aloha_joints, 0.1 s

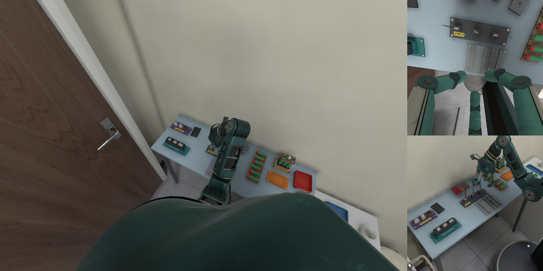R joints 58 21 113 38 -109 137, 344 -306 195, 0 -1 -100, -99 -10 0, 36, tips 0 -25 152, 23 13 153, -24 14 153. Torso joints 720. Base. Head -35 55. Camera 89 -41 824, 47 -33 -82, -57 -82 0
[1.015, 0.367, 1.974, 0.656, -1.903, 2.384, 0.25, 0.000, -0.025, 0.152, 0.023, 0.013, 0.153, -0.024, 0.014, 0.153, 0.720, 0.000, 0.000, 0.000, -0.610, 0.960]

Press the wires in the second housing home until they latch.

[1.017, 0.330, 2.039, 0.664, -1.932, 2.406, 0.25, 0.000, -0.025, 0.152, 0.023, 0.013, 0.153, -0.024, 0.014, 0.153, 0.720, 0.000, 0.000, 0.000, -0.609, 0.960]
